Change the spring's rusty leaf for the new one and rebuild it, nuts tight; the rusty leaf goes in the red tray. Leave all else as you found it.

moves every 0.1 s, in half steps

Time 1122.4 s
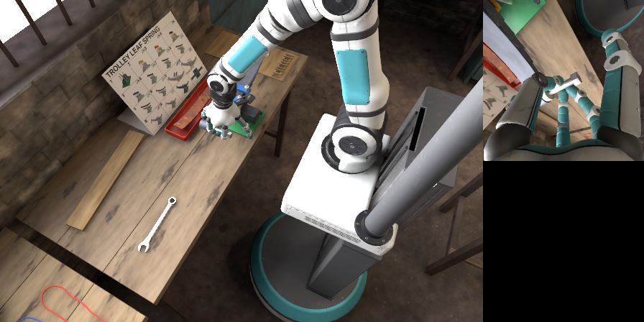C557 R480717422494600503455500411008t500487646i589471645m507510646r493509646l411471645e542575393

R494498506t500514491m496489494r504488493
R493498504
R495498504
R497498503
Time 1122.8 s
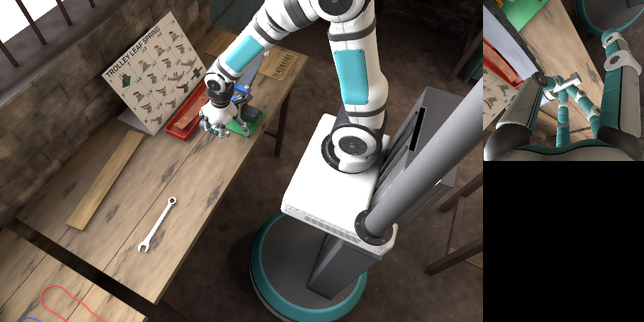C557 R478717423494600503455500411008t500487646i589471645m507509646r493509646l411471645e540576394

hold
hold
hold
hold
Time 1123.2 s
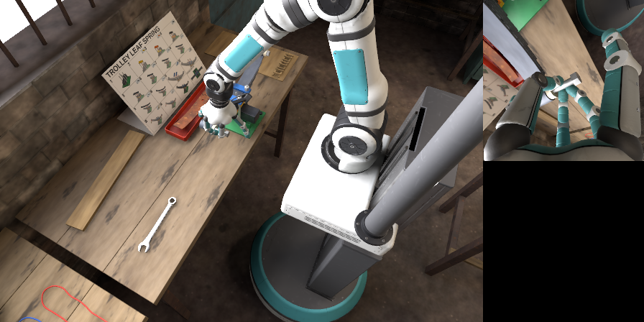C557 R477717423494600503455500411008t500487646i589471645m507509646r493509646l411471645e540576394

hold
hold
Rt500507496m498495497r502494497
Rt500501500m500499500r500499500
Rt500499500m500501500r500501500
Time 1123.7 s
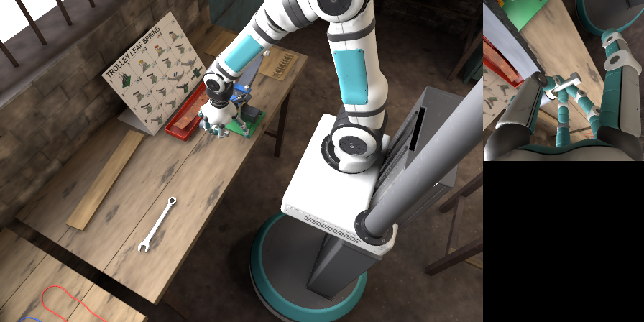C557 R477717423494600503455500411009t500486646i589471645m507510646r493509646l411471645e540576394

Rm501501500r499501500
Rt500500499
Rt500499500m501501500r499501500
Rt500495500i502499499m503504500r497504500l498500499
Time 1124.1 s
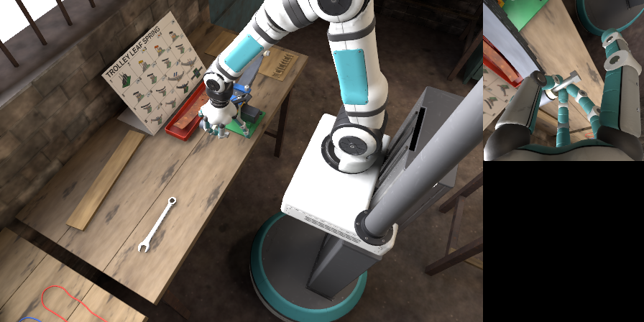C557 R477717423494600503455500411012t500485646i589471645m508511646r492511646l411471645e540576394

Rt500491500i512496493m506508500r494508500l488496494
Rt500489500i516495491m507510500r493510500l487496492
Rt500488501i517494489m508511501r492511501l485495490
Rt500489501i513496490m507510501r493510501l489496492
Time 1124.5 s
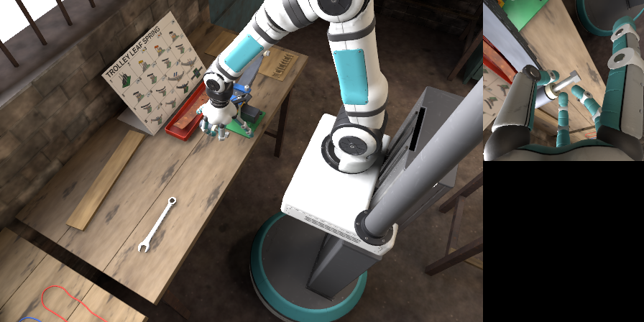C557 R477717423494600503455500411034t500473646i603466637m515520646r486520646l399467638e540576394

Rt500493500i508497493l490497492
Ri506498495r497504500l493498494
Rl497499497
Rl498499498
hold
Rl496499496
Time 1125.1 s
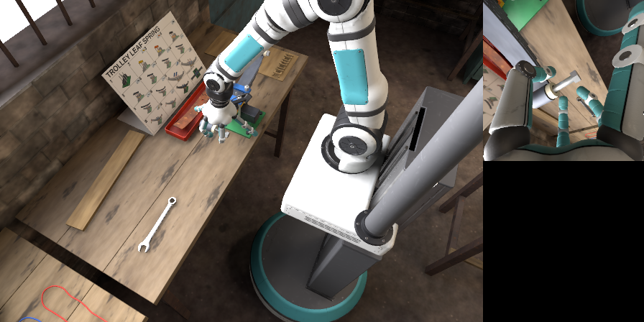C557 R477717423494600503455500411050t500466646i613463629m519527647r481527647l390465632e540576394

hold
hold
R517498494500504500500l498499497
R533498486500510500500
R540498482501512502500
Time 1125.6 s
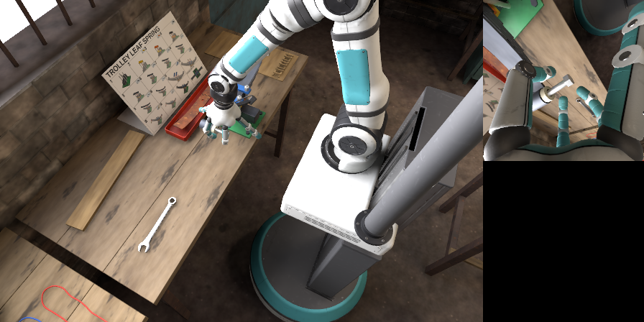C557 R482717421494600503451500413050t500466646i613463629m519527647r481527647l391465633e542575393

R540498480501514502500l498499498
R525498475500514500500l495498496
R507500470499514498500
R492500469498512501500l496499496
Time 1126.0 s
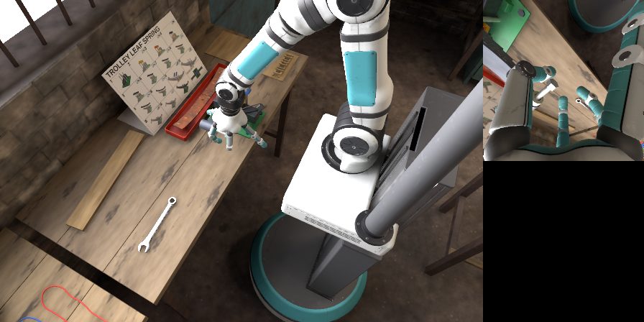C557 R485717415495600504442500418050t500466646i613463629m519527647r481527647l389464630e546573390

R485500474498510501500
R490500484
R499500496500502500500
R503498501
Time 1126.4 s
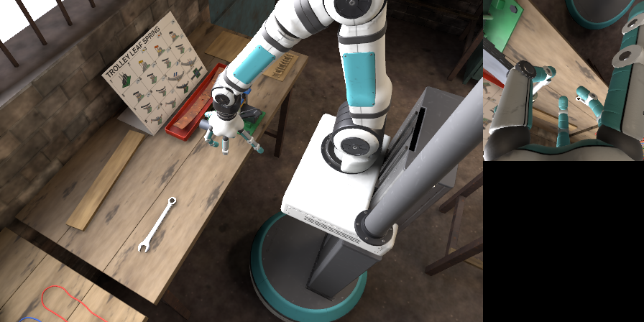C557 R483717412495600504439500421050t500466646i613463629m519527647r481527647l387464629e545574389

hold
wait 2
R501500502
R497504503
R496504506
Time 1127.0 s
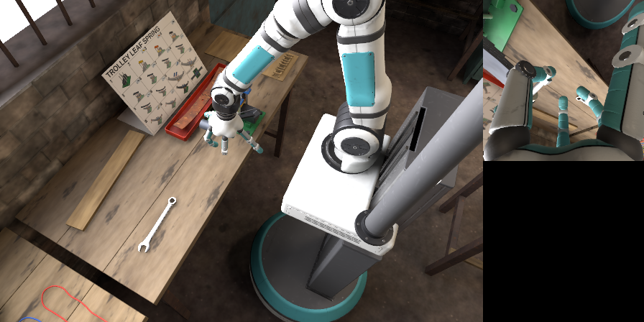C557 R482718412495600504439500421050t500466646i613463629m519527647r481527647l387464629e544574390

R494502506
R494502506
R493500504
R491498505
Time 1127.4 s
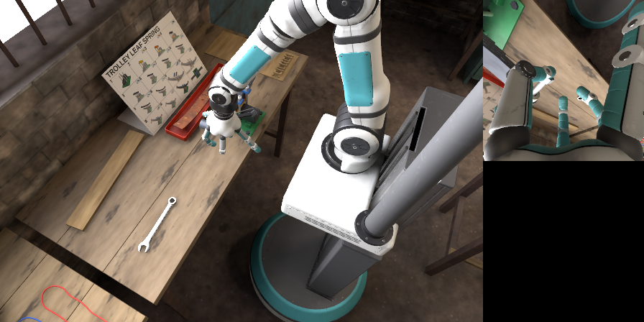C557 R480718413495600504439500421050t500466646i613463629m519527647r481527647l387464629e542575390

R492498507t500501500
R494498506
R491498505
R491498505
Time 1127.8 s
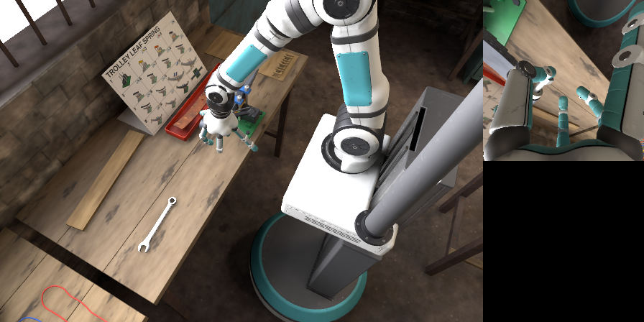C557 R478718414495600504439500421050t500467647i613463629m519527647r481527647l387464629e541575391

R492498507
R494498506
R494498506
R491498505
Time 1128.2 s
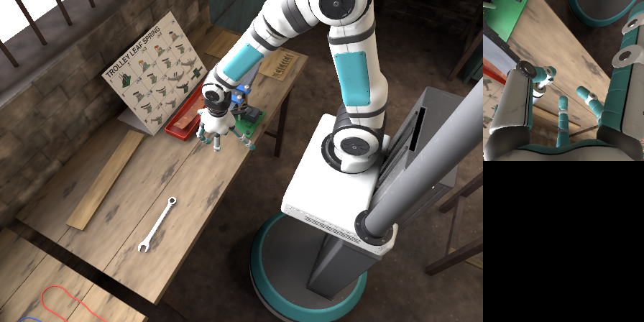C557 R476718416495600504439500421050t500467647i613463629m519527647r481527647l387464629e539576392

R491498505
R494498506
R494498506
R494498506
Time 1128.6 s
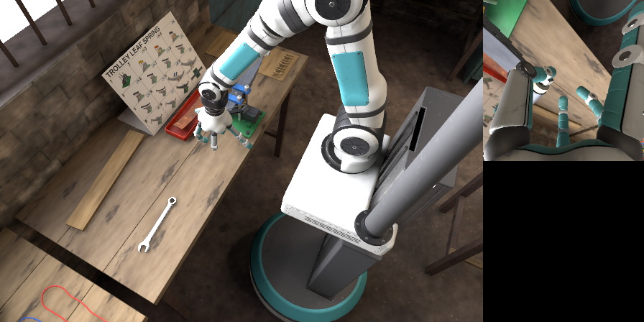C557 R474718417495600504439500421050t500467646i613463629m519527647r481527647l387464629e538576392

R493498504
R493498504
R494498506
R496498506
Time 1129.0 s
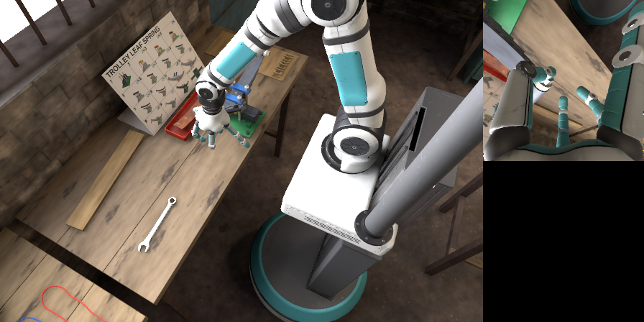C557 R472718418495600504439500421050t500467646i613463629m519527647r481527647l387464629e537577393

hold
hold
Rt500499500
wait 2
R508498499
R517494494
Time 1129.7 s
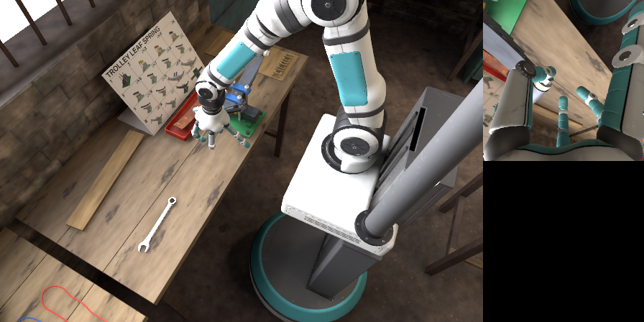C557 R472718417495600504439500421050t500466646i613463629m519527647r481527647l387464629e537577393

R521476493
R518454492
R508436487
R497428480
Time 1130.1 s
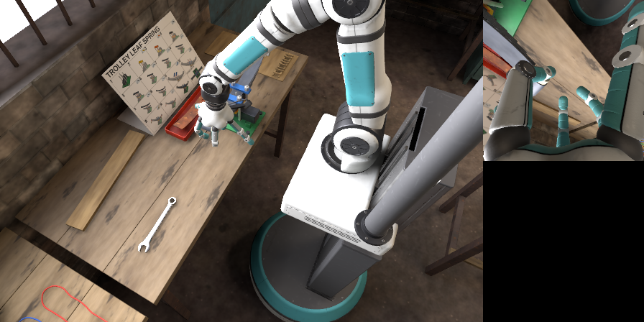C557 R475709415494600504439500421051t500466646i613463629m519527647r481527647l387464629e546573389

R481430469
R471438457
R465444453t500501500
R465444453
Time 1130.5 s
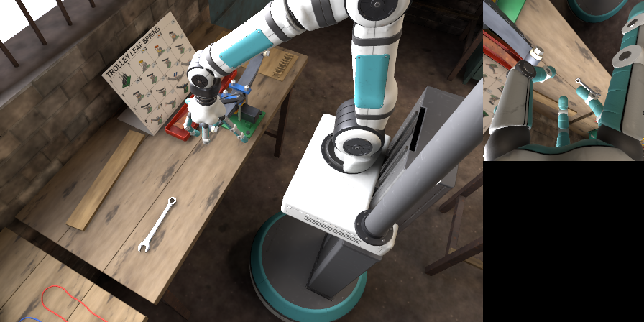C557 R469695406495600504439500421050t500466646i613463629m519527647r481527647l387464629e552572385

R466446455
R469450458
R476460466
R484472478
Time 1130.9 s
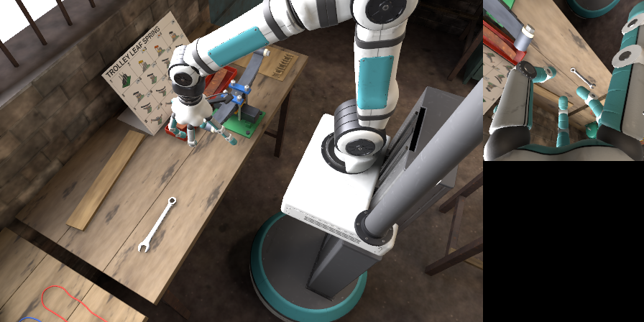C557 R462684397495600504439500421050t500467646i613463629m519527647r481527647l387464629e553571383

R494486489
R499494498
hold
hold
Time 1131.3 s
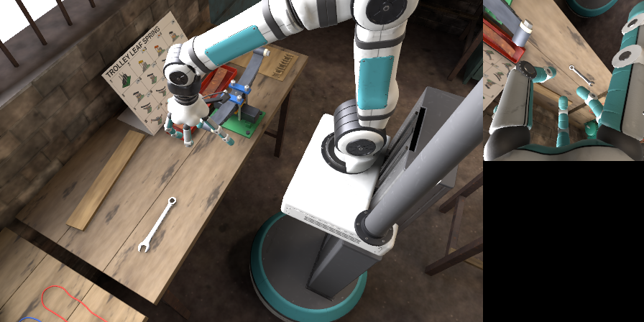C557 R460683395495600504439500421050t500467646i613463629m519527647r480527647l387464629e553571383

hold
hold
hold
hold
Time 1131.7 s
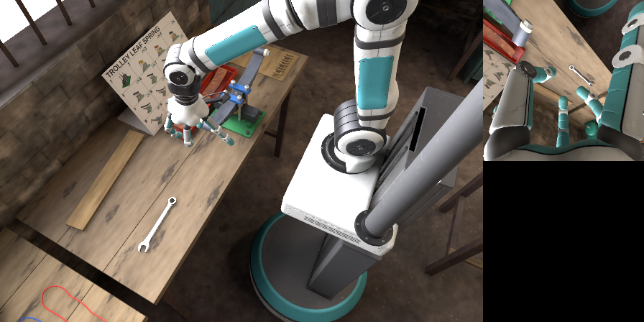C557 R460683395495600504439500421050t500467646i613463629m519527647r480527647l387464629e553571383

hold
hold
hold
hold
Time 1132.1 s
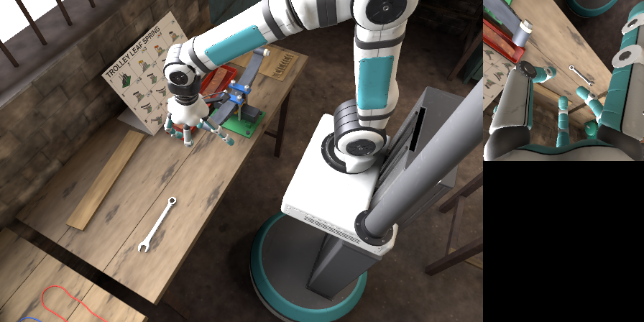C557 R460683395495600504439500421050t500467646i613463629m519527647r480527647l387464629e553571383

done
